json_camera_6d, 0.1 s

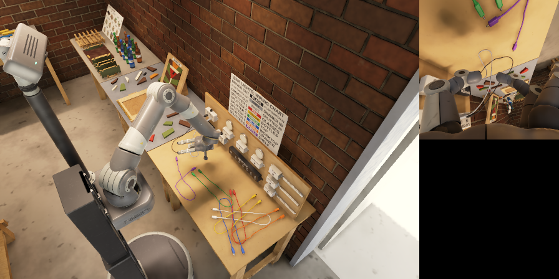R -70 59 1687, -29 28 92, -96 -4 -29, 28, tips 0 -27 158, 30 124 157, 0 24 160, -30 125 157. Base. Camera 2280, 0 -67 -74
{"arm": {"position": [-0.070, 0.059, 1.687], "rotation": [0.046, 0.959, -0.280, -0.957, -0.038, -0.287], "gripper": 0.028, "thumb": [0.000, -0.027, 0.158], "index": [0.030, 0.124, 0.157], "middle": [0.000, 0.024, 0.160], "ring": [-0.030, 0.125, 0.157]}, "base": [0.000, 0.000, 0.000]}

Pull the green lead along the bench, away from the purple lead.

{"arm": {"position": [-0.080, 0.105, 1.681], "rotation": [0.267, 0.932, -0.244, -0.909, 0.159, -0.386], "gripper": 0.028, "thumb": [0.000, -0.027, 0.158], "index": [0.030, 0.124, 0.157], "middle": [0.000, 0.024, 0.160], "ring": [-0.030, 0.124, 0.158]}, "base": [0.000, 0.000, 0.000]}
